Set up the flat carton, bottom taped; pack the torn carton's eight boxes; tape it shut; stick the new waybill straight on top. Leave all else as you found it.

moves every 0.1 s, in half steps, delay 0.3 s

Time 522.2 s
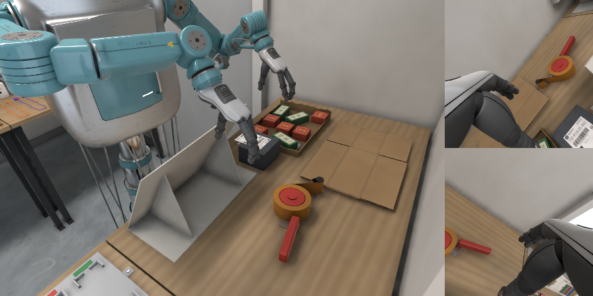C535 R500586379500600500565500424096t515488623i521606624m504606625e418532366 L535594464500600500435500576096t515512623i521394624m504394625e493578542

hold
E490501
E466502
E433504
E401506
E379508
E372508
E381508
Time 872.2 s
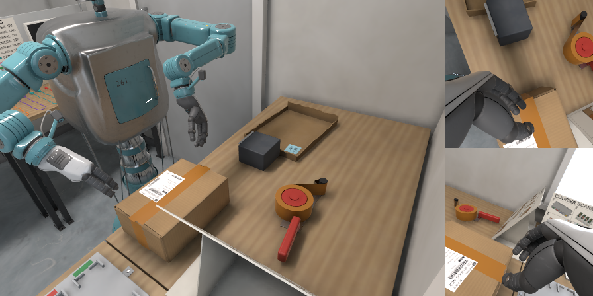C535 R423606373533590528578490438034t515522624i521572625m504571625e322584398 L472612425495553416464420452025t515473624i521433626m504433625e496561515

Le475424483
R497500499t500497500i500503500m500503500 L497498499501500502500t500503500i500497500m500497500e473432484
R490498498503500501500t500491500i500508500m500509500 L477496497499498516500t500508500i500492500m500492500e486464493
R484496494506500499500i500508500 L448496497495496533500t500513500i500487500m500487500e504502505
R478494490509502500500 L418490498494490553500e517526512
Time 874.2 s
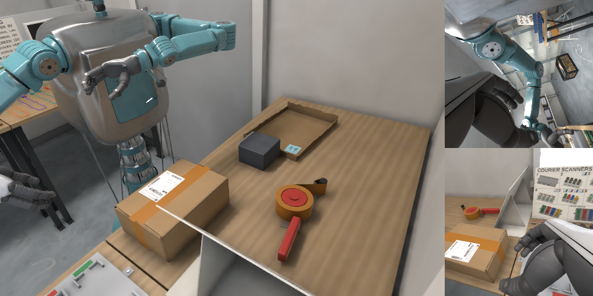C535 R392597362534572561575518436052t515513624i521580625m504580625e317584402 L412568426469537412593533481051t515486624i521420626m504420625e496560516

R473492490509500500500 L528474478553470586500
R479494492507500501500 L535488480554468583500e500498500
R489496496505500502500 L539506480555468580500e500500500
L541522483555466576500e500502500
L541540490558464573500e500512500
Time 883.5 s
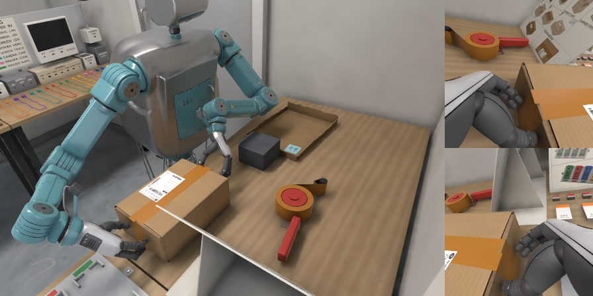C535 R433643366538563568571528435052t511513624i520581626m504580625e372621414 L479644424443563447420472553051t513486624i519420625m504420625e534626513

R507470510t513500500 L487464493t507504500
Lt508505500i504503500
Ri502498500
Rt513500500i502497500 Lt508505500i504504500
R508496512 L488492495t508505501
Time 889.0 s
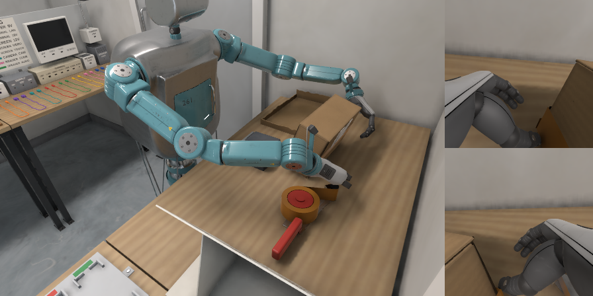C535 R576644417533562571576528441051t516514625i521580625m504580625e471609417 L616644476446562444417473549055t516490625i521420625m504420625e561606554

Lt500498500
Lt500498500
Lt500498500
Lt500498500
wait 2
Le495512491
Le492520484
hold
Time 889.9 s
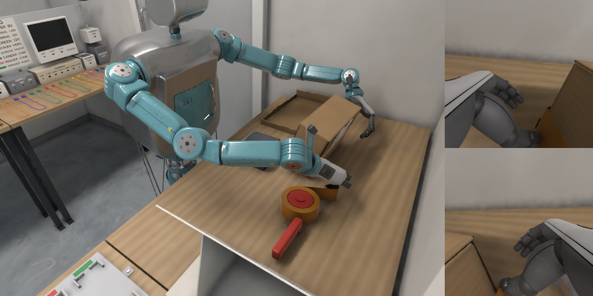C535 R576644417533562571576528441052t515514625i521580625m504580625e471609417 L616644476446562443417473549052t515487625i521420625m504420625e561606554

Le495510491
hold
hold
hold
R499484494t500503500i500498500m500498500 L506492508t500498500i500502500m500502500
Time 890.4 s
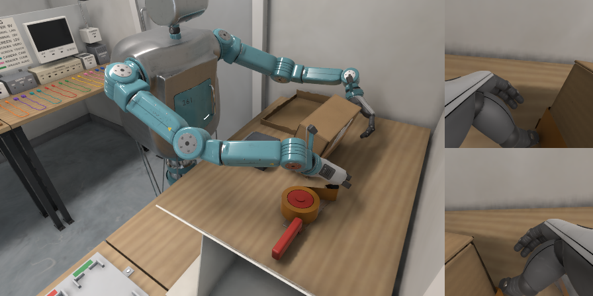C535 R576644417533562571576528441052t515514625i521580625m504580625e471609417 L616644476446562443417473549052t515487625i521420625m504420625e559609551

R496468484t500505500i500495500m500495500 L513482516498498501500t500495500i500505500m500505500
R487454471t500505500 L514472522490488503500m500505500
R476448467t500505500i500495500m500495500 L508468523481478503500t500495500i500505500m500505500
R464446469503504496500t500504500i500495500m500496500 L497466524473468505500t500495500i500505500m500505500
R455452478505510493500t500504500i500495500m500496500 L488466520467460506500t500495500i500505500m500505500
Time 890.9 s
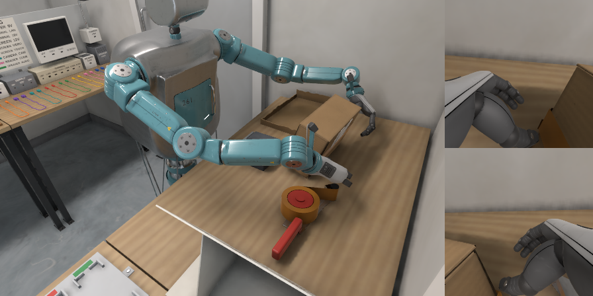C535 R576640416533562571576528441047t515516625i521578625m504578625e471608415 L617642477446562443417473548048t515485625i521422625m504422625e560608552

R452470498513526486500t500505500i500495500m500496500 L483466515464458505500t500495500i500505500m500505500
R454480519519542476500t500505499i500495500m500496500 L482468514464458505500t500495500i500505500m500505500
R453488536526550471500t499505499i500495500m500496500 L483470511463458508500t500495500i500505500m500505500
R454488542526552468500t499505500i500495500m500496500 L483470511463460508500t500495500i500505500m500505500
R461490538524546472500i500495500m500496500e444580561 L485474510469466505500t500494500i500505500m500505500
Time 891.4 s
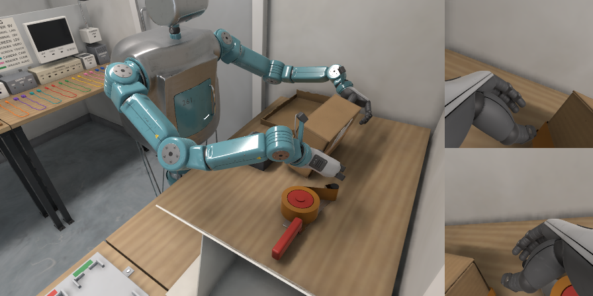C535 R567628410543557570571526435034t516522625i521570625m504571625e459614407 L617633482465543417406479528033t515478625i521430625m504430625e551617570

R471490531518536477500t500503500i500495500m500496500e462558553 L488480506477474503500t500494500i500506500m500505500
R484494517511522486500t500504500i500495500m500496500e478530532 L494488501485486501500t500495500i500506500m500505500
Rt500504500i500495500m500496500e491512514 L497496499494494501500t500494500i500506500m500505500
Rt500504500i500495500m500496500 Lt500494500i500506500m500505500
Rt500504500i500495500m500496500 L500502500t500494500i500506500m500505500
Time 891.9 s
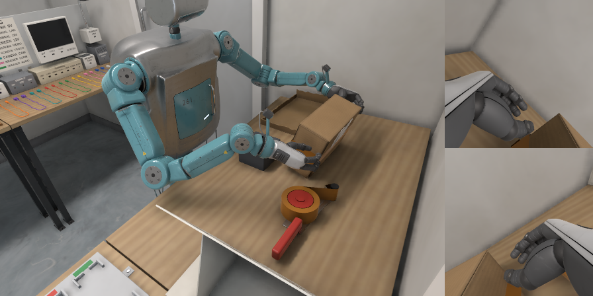C535 R558624417578532554547526416021t515528624i521563625m504566625e442636418 L614625484492518402402479504019t515471625i521437626m504437625e540625580

Rt500505500i500494500m500496500 Lt500494500i500506500m500505500
Ri500494500m500496500 Lt499494500m500506500
Rt500505500m500495500 Lt500495498i499504498m500502499
R501502502t500505500m500495500 L499502503t501486495i499510496m500505498
Rt500505500m500495500 Lt502480492i498514494m500506497
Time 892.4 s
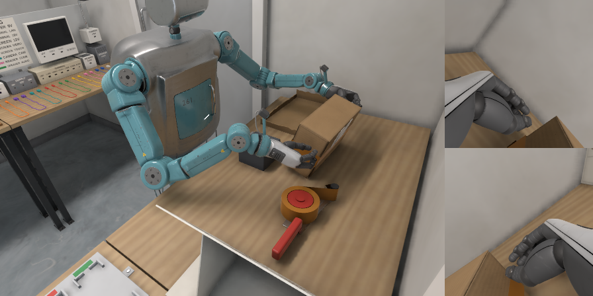C535 R557623418583527550543527414007t515535624i521555626m504559625e441637420 L614624484497514401402478500001t516461625i521447626m504445626e539627579

Rt500502499i500498499m501500500 Lt501488496i499509497m500504499
Rt501512496i499492497m501497499 Lt501498499i500503499m500499500
Rt503523490i498484493m501493496 Lm500499500
Rt502518493i498488495m500494497 Lt501498499i501503499
R502498504t502508497i499493497m500499499 L493498495
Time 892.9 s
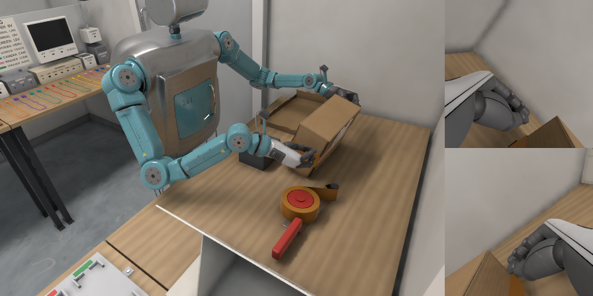C535 R557624419583527550543527414000t515540625i521551626m504553625e441637420 L614624484497514401402478500000t514456624i520449626m504450624e539627580

R510498511t501500500i500498499m499501501e508496498 L479498482m500501500
R516500519e512492496 L470496473
R516500519t501501499e512492496 L475498477
R514498518502498499500e512494496 L483498484
R512500514i500498499e509494495 L488500486
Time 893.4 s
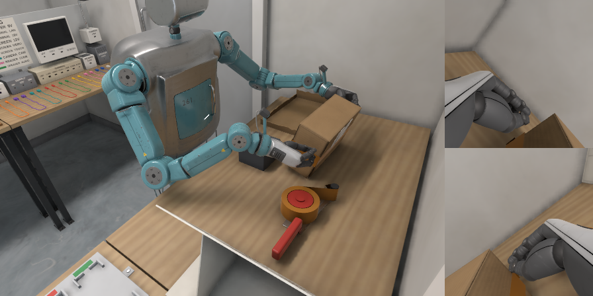C535 R557623419583527550543527414000t514543623i521551626m505551624e442637420 L613624483497514401402478500000t514458624i522449626m504449625e538628579

R510500511500500500500t501504499i500496499e506494495 L491500487t501496498i499504498
Rt503515494i499488495m501495497 L492500488t502485493i498513494m501505497
Rt504524487i498480490m501491495 Lt503477487i497521489m501510494
Rt505526486i497478489m501490495 Lt503477488i497522490
Rm501491495 Lt503482491i497518492m501508496
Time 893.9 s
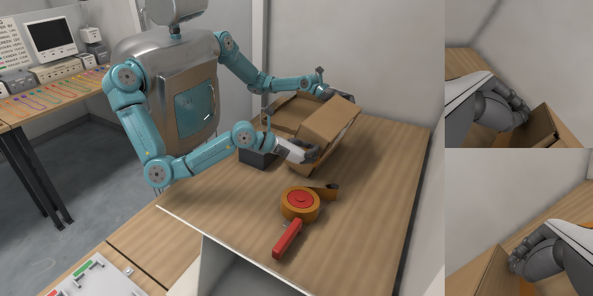C535 R560623423583526550543527414000t514544622i522552626m504552625e444635418 L608623479497514401402478499000t515453622i522447626m504448625e536631576

Rm501491495 Lt504487495i499514494m501506498
R506504508 Lt504492498i500512496m501504499
R507504510t507525487i498480489 L493500490t502497499i499508497m500503499
R507502514 L491498491t502500500i497506498m500502499
R503498519i498480489 L487496493
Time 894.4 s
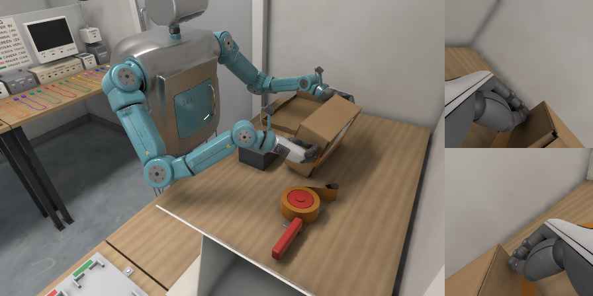C535 R561623423583526550543527414000t512547621i520549625m505551625e444635418 L608623478497514401402479499000t513452621i521449626m504449624e535632576

R498492522t505522488i498483491m500491495 L483492498
R493486526t504515492i498487494m500494497 L479488502
R491482530t503507496i500492497m499497499 L476484506m500503499
R487476532t502500499i502496499m499500500 L473482509
R485470532t502495501i503498500m499502501 L472478510
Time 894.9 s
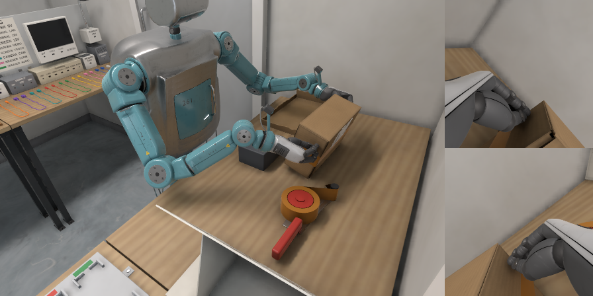C535 R560623423583527549542528414000t513548621i521549625m504552625e444635419 L607622479498514401402479499000t513451621i522448626m504447625e535632576

R484466533 L469472509
R484466531t501499500i499496499m501500500 L471468508t503500501
R490464528t503511495i498487494m501495497 L476464506
R494462523t505522489i497480490m501490495e514490493 L481464503
R497464520t505524487i497478488m501490494e512484485 L484466499
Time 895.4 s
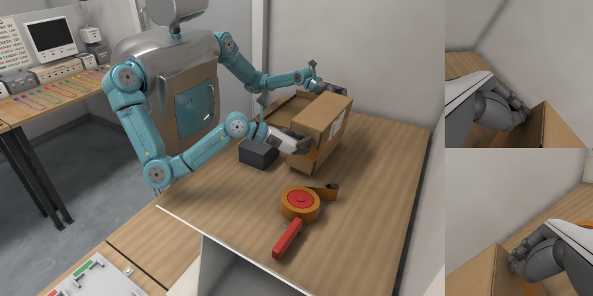C535 R555618428583527549542528414000t513546621i523553626m503553626e443636420 L602617484498515401402478499000t513451621i522449626m504446626e532632581

R498470519i497480490e511482483 L486470498
R500474518t506522489i499481490e510484484 L489474497
R502480517e509486486 L490482494
Rt507522489i499481490m503490495
R504492512 L491494491
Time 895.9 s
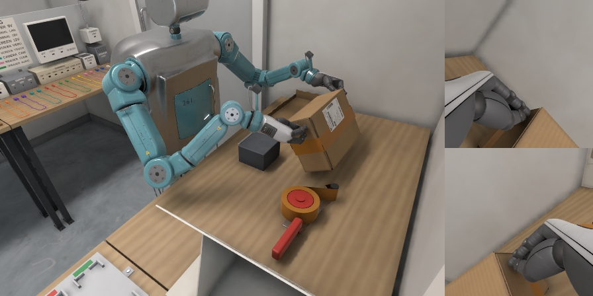C535 R552610431583527549542528414000t511550620i520548624m502552625e444634417 L599610487498515401402478499000t512450621i522448626m504446626e532630584

Rt506520489i499483491m502490495
Rt504513493i500487494m500492496
R505498513t503505496i501493497m499495498 L491500491
R505510513t503497500i504498500m500498500 L491510491
R505518513t504493501i506502501m500499500 L491518491
